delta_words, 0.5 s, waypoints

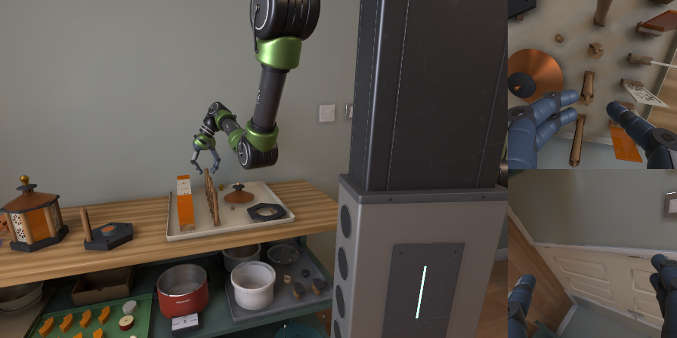R 552 241 1068, 9 54 84, 6 -84 53, 126, tips 0 -75 146, 12 74 147, -12 74 147. L -205 323 1091, 0 100 0, -94 0 -35, 32, tips 0 25 146, 12 -24 146, -12 -24 146. Base. Camera 487, -1 29 96, 100 3 0

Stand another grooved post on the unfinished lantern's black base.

R right 0i500500500m500500500 L right 4 down 30 away 3 tipaway 0 close 8t500495500i500505500m500504500 B500500500
